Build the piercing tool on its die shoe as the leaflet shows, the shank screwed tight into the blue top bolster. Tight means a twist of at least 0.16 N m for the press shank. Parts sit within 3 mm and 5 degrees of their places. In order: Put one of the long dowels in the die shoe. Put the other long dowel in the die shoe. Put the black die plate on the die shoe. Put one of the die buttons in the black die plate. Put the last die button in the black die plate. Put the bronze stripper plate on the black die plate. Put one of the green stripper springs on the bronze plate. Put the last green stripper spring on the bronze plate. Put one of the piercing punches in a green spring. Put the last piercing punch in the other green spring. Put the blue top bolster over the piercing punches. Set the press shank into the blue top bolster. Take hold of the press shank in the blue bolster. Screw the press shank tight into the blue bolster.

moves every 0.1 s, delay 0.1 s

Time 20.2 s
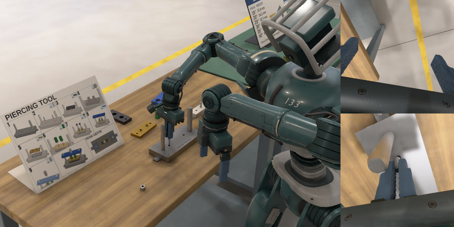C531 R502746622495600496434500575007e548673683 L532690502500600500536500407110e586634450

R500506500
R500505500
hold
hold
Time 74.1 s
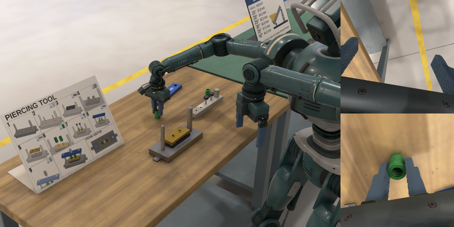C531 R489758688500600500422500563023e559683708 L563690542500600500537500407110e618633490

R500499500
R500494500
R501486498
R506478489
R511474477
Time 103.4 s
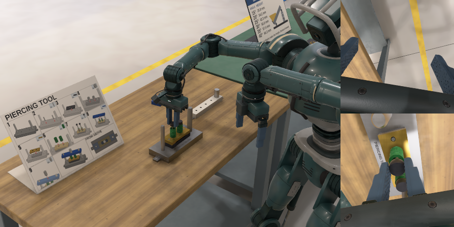C531 R506736629499600500422500562022e545678692 L563690542500600500537500407110e618634490

R500501500
hold
hold
R500502500
R500504500
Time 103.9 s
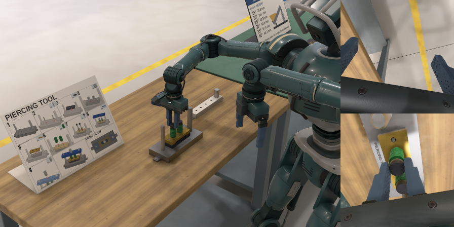C531 R506737629499600500422499562022e545678692 L563690542500600500537500407110e618634490

R500505500
R500504500500500500510
R500503500
hold
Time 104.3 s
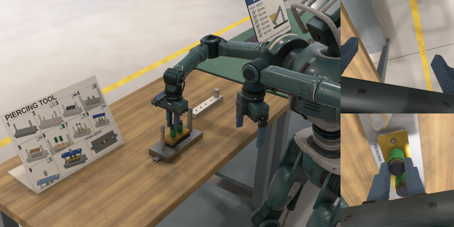C531 R506739629499600500422499562025e545679692 L563690542500600500537500407110e618634490

hold
hold
hold
R500492500
R500484503500502500500
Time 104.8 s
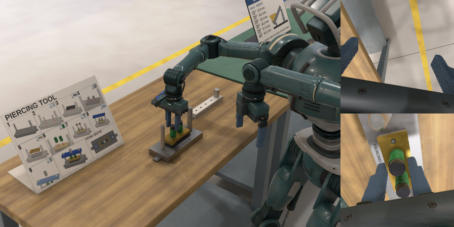C531 R506739629500600500422499562032e545679692 L563690542500600500537499407110e618634490

R499481515500511500500
R499484528500521500500
R498492539500529500500
R497501544500533499540
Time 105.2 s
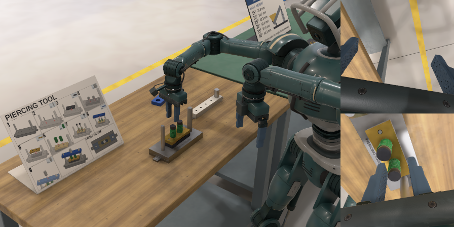C531 R505732637499600500436499577032e548677696 L563690542500600500537500407110e618634490

R497505546500535499500
R498506546500535500500
R498505546500535500500
R498505546500535500500
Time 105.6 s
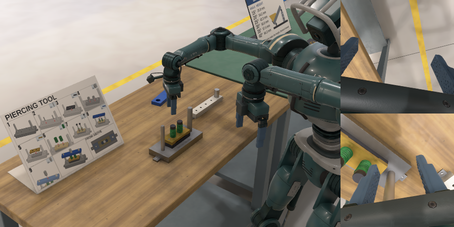C531 R504734656500600500482500598060e556676707 L563690542500600500537500407110e618634490

R497506546500535500500
R497506546500535499500
R497505546500535499500
R497505546500535500500
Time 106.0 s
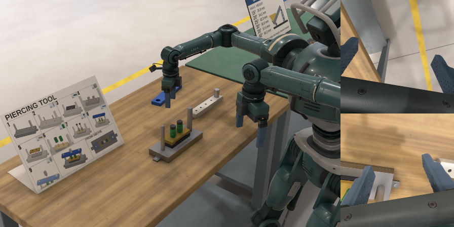C531 R504736676501600500534500594072e565676715 L563690542500600500537500407110e618634490

R498505546500535500500
R498506546500535500500
R497505546500535500500
R498505546500535500500
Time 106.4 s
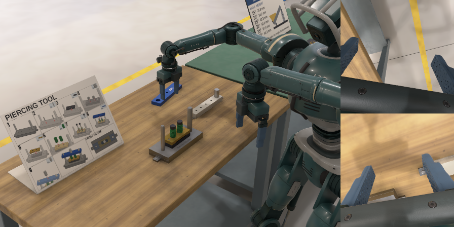C531 R503738695501600499576500565072e572675720 L563690542500600500537500407110e618634490

R498505546500535500500
R497506546500535500500
R497506546500534500500
R498505545500534500500
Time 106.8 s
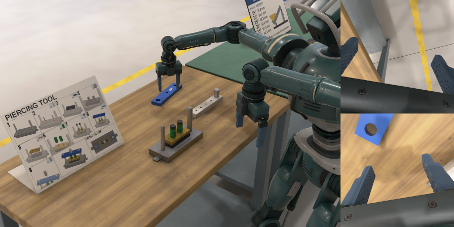C531 R502741715500600499598500518072e575674722 L563690542500600500537500407110e618634490

R498505546500535500500
R498508544500534500500
R497518540500530500500
R497527532500525500500
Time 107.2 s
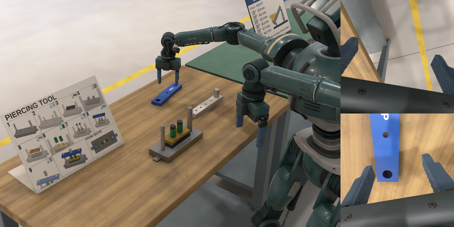C531 R501744734500600498595500469072e574675721 L563690542500600500537500407110e618634490

R498527519501515500500e487506492
R500521508
R500510501
R500504500
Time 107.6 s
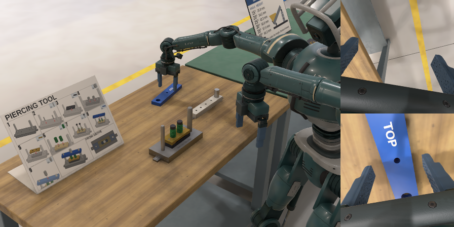C531 R501754741500600499587500452072e569678718 L563690542500600500537500407110e618634490

R500501500500500500500
R500500500
R500500500
R499503499
R498508499
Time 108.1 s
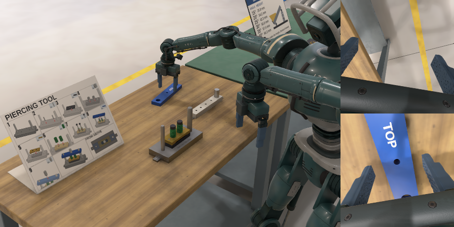C531 R500754741499600499587500452072e569678717 L563690542500600500537500407110e618634490

R498515499
R498519500
R499516499
R500510500
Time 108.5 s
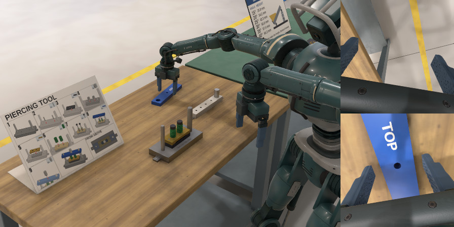C531 R500760741500600499588500452072e566681715 L563690542500600500537500407110e618634490

R500505500
hold
hold
hold
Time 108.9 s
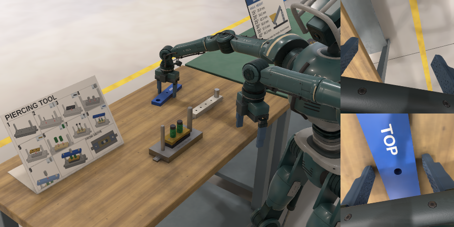C531 R500762741499600499588500452072e565682715 L563690542500600500537500407110e618634490

R500500500500500500460
R500500500500500500460
R500500500500500500460
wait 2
R500500500500500500460
R500500500500500500460
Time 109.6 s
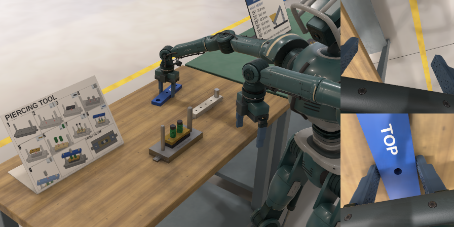C531 R500763740500600499588500452051e565682715 L563690542500600500537500407110e618634490

R500500500500500500490
R500496500500500500490
R500489500500499500490
R499479494500494500500
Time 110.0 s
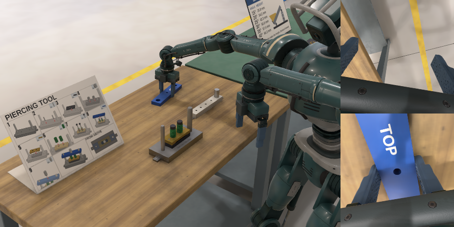C531 R500762740500600499588499452050e566682715 L563690542500600499537499407110e618634490

R499468482500485501500
R498463470500475501500
R499469465500469501500
R498477462500467500500
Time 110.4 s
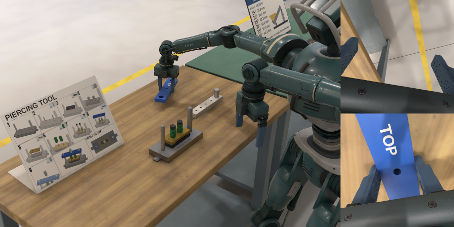C531 R499752732500600499597500477050e570678718 L563690542500600499537499407110e618634490

R498481461500467500500
R498480460499466500500
R499480461499467500500
R499480461499467501500
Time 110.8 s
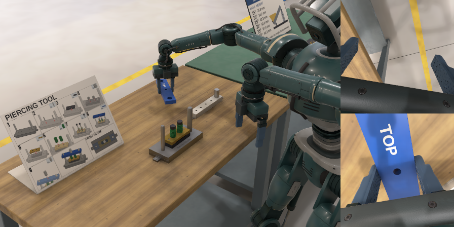C531 R498746716501600499596499527050e571676719 L563690542500600499537499407110e618634490

R498480460500467501500
R498480460500467500500
R498481460500466500500
R499480461500466500500
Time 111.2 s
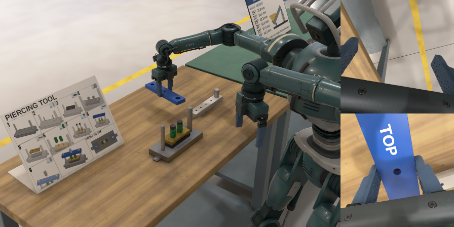C531 R497739700501600499571499570050e569676718 L563690542500600499537499407110e618634490

R499480461500466500500
R498480461499467500500e487496491
R499481461499467500500e486495489
R499480461500467500500e485498487
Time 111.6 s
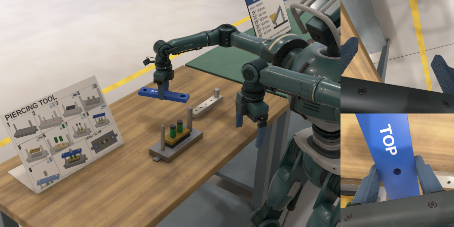C531 R496733683502600499528500596050e564675715 L563690542500600499537499407110e618634490

R499480461500467501500e484499486
R498481461500467501500e484497485
R499481462500467500500e483496483
R499480461500466500500e482495481
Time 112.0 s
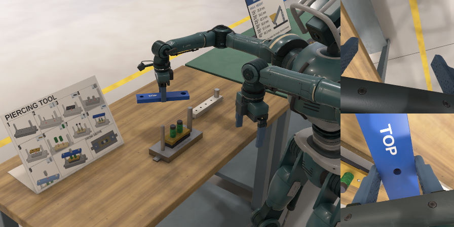C531 R495727667502600501479500598050e558674709 L563690542500600499537499407110e618634490

R499480461500466500500e483495480
R499482462500468501500e484496480
R499486464500470501500e484497479
R499493472500476500500e488498483
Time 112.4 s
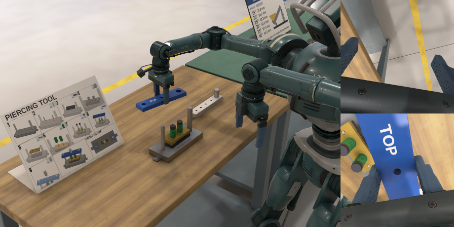C531 R494722651502600502435500576050e550673700 L563690542500600499537499407110e618633490

R500503484500487500500e494500491
R501507495500496500500e499502498
R501503500e500501500
R500496500499500500500
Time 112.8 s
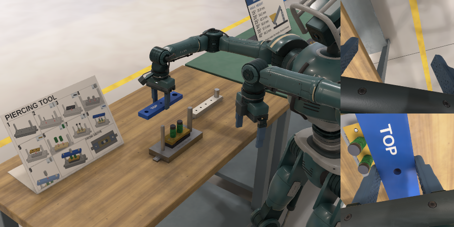C531 R494724645502600502422500563050e547673696 L563690542500600499537499407110e618634490

R501494499
hold
R504495498
R509495493
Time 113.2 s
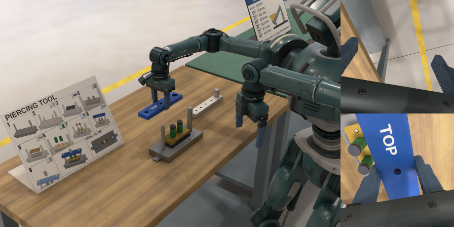C531 R494724645502600501422500563050e547674696 L563690542500600500537499407110e618634490

R519495485
R530496476500499500500
R533498474
R527500478500499499500
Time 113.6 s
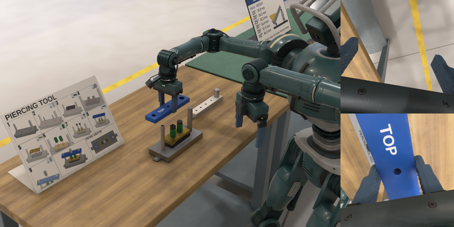C531 R503725637502600501422501562050e547674696 L563690542500600500537499407110e618634490

R517502487
R507503494
R502503499
R500501500
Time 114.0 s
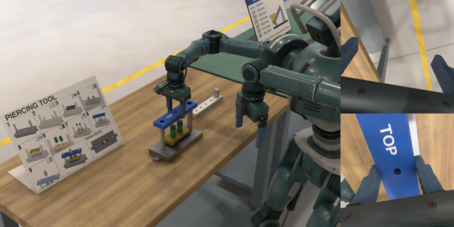C531 R509728633503600502421501562050e547675695 L563690542500600500537499407110e618634490

R500499500
hold
hold
R500494500
R499490500
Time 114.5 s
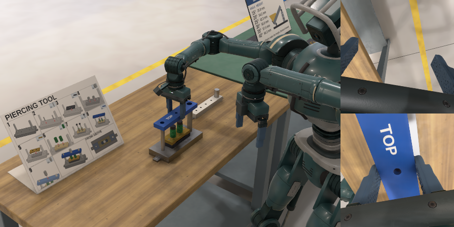C531 R509728633504600502421502562050e547676695 L563690542500600500537499407110e618634490

R499489499
R499491499
R500496499
R500500500
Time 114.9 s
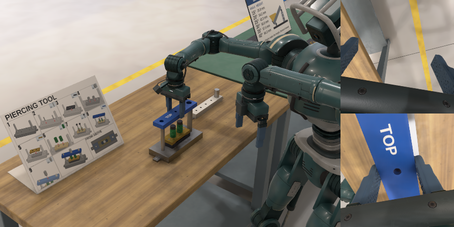C531 R508727633503600501422501562050e547675695 L563690542500600500537499407110e618634490

R501501500
R501500500
R502500500
hold
hold
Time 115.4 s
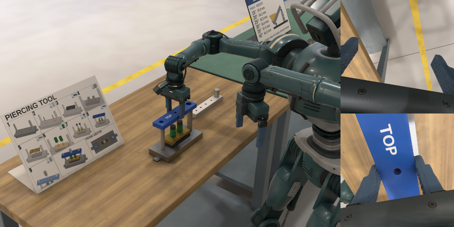C531 R508728633502600501421501562050e547676695 L563690542500600500537499407110e618634490

R502496500
R502492500
R502491499
R502491498
R502495498
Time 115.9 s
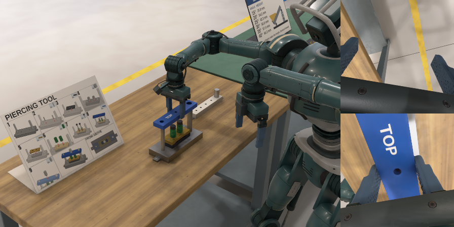C531 R509727633503600502422501562050e547675695 L563690542500600500537499407110e618634490

R501499499
R500501500
R500501500
hold
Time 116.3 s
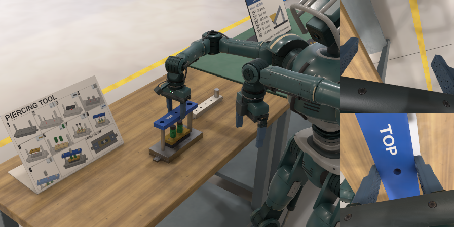C531 R509728632503600501421501562050e547676695 L563690542500600500537499407110e618634490

hold
hold
R501496500
R501492501
R501490502
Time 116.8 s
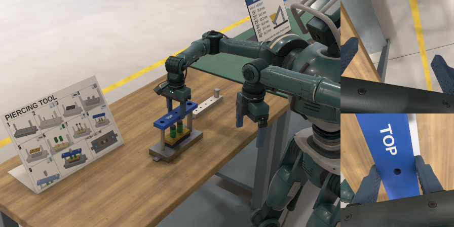C531 R509728632502600501421501562050e547676695 L563690542500600500537499407110e618634490

R500491503
R500495502
R500499501
R500501500
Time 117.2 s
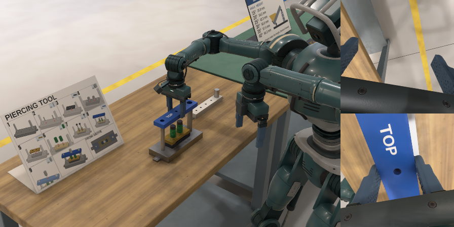C531 R509727633503600501422501562050e547675696 L563690542500600500537499407110e618634490

R500500499
R500500499
R500499500499501501500
hold
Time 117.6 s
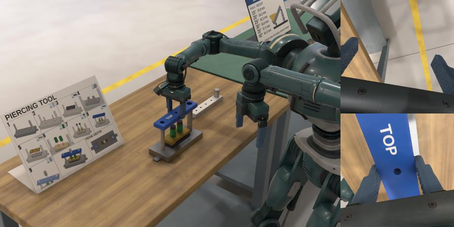C531 R509728633504600502421502561050e547676695 L563690542500600500537499407110e618634490

hold
R500492500
R499486502
R491483507
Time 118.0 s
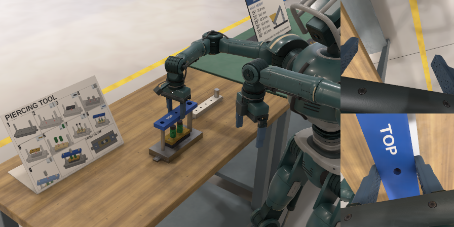C531 R509728633503600501421502562050e547676696 L563690542500600500537499407110e618634490

R482485514e501493502
R473490520500500501500e500495500
R469493524e499496499
R475495520e499496499
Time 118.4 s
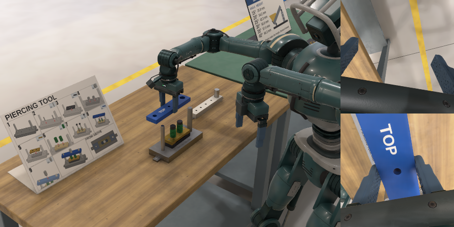C531 R500724640502600501422501562050e548674696 L563690542500600500537499407110e618634490

R484494513500501501500
R493494505
hold
hold
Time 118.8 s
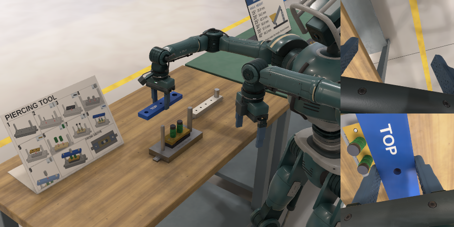C531 R494724645502600501422501563050e547674696 L563690542500600500537499407110e618634490

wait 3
R502494499
hold
R502494499
hold
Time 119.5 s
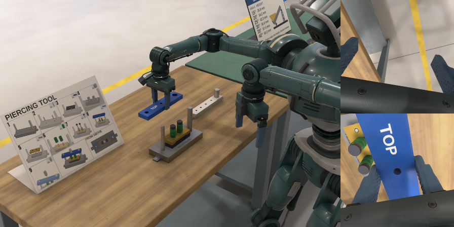C531 R494724645502600501422501563050e547674696 L563690542500600500537499407110e618634490

hold
R507494495
R515495489
R526495480
R534497474499499500500
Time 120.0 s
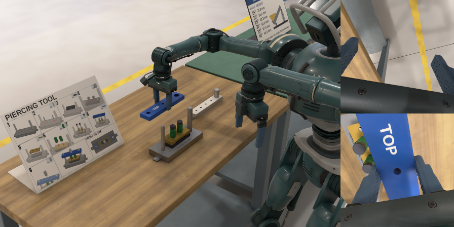C531 R497724643502600501422500563050e548674696 L563690542500600499537499407110e618634490

R531499476
R523502483
R511503491
R504504497
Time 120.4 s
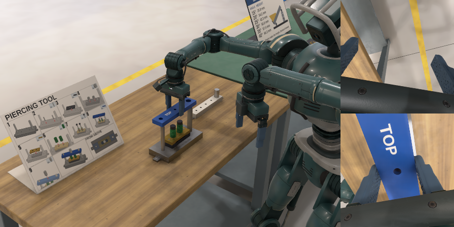C531 R509726633502600501422501562050e548675697 L563690542500600500537499407110e618634490

R500502500
R501500500
R501498500
hold
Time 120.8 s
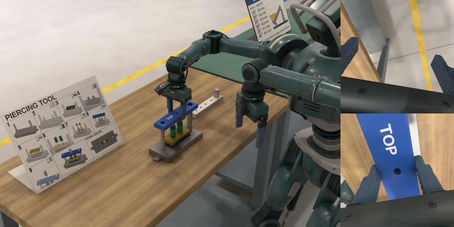C531 R510729633502600500422501562050e548676696 L563690542500600500537499407110e618634490

hold
hold
R501501500
R501507500
R501511500
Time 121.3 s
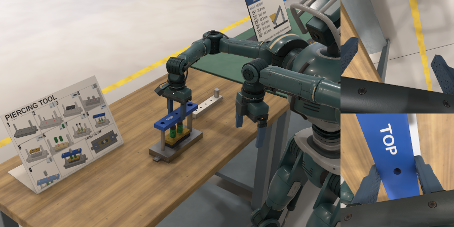C531 R510730633502600500422501562050e548676697 L563690542500600500537499407110e618634490

R501514500500500500510
R501508500
hold
hold
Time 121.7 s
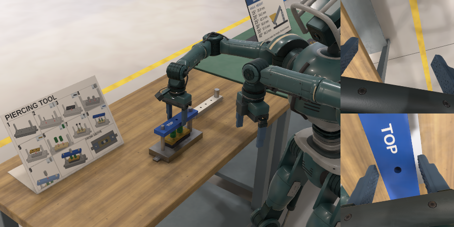C531 R510735633501600500422501563060e548678697 L563690542500600500537500407110e618634490

hold
hold
hold
R500501500
hold
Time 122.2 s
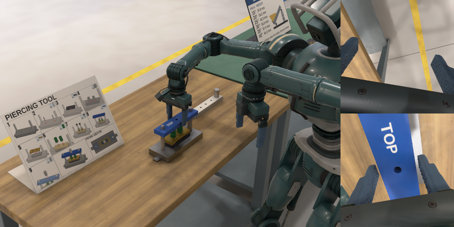C531 R510735633502600500422501562060e548678697 L563690542500600500537500407110e618634490

R499502500
hold
R499501500
hold
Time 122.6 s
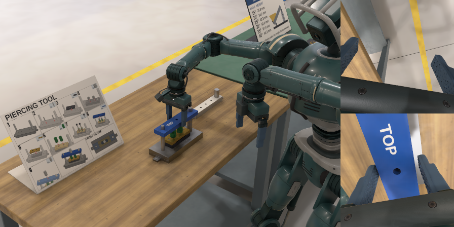C531 R509736633502600500422501562060e548678696 L563690542500600500537500407110e618634490

hold
R500493500
R501484501
R504472507500498500500
R508466515500495500500
